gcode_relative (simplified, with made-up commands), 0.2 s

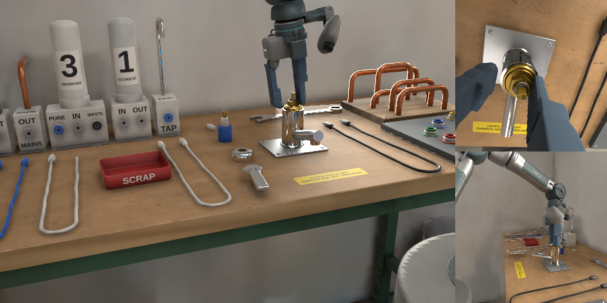R 535 147 115, 0 -15 -99, 5 -99 15, 41. Camera -399 479 360, 92 -16 -35, -19 -98 -3

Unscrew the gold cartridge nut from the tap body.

G91 G1 X-1.2 Y-3.1 Z0.6 A-0.2 B0.0 C-4.2 S40.7
